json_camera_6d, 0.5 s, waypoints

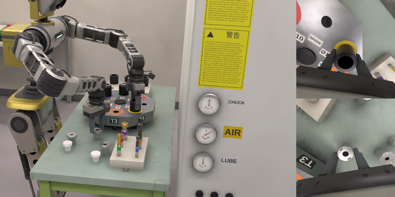R -223 132 1631, -4 93 35, -64 24 -72, 44. L -60 31 1743, -5 93 35, 34 35 -87, 51. Base. Camera 767, 5 -93 -36
{"right": {"position": [-0.223, 0.132, 1.631], "rotation": [0.763, 0.260, -0.591, -0.644, 0.243, -0.725], "gripper": 0.044}, "left": {"position": [-0.060, 0.031, 1.743], "rotation": [0.938, -0.079, 0.336, 0.342, 0.347, -0.873], "gripper": 0.051}, "base": [0.000, 0.000, 0.000]}

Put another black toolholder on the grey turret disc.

{"right": {"position": [-0.222, 0.134, 1.630], "rotation": [0.763, 0.266, -0.589, -0.644, 0.246, -0.724], "gripper": 0.033}, "left": {"position": [-0.061, 0.038, 1.746], "rotation": [0.939, -0.077, 0.336, 0.341, 0.348, -0.873], "gripper": 0.041}, "base": [0.000, 0.000, 0.000]}
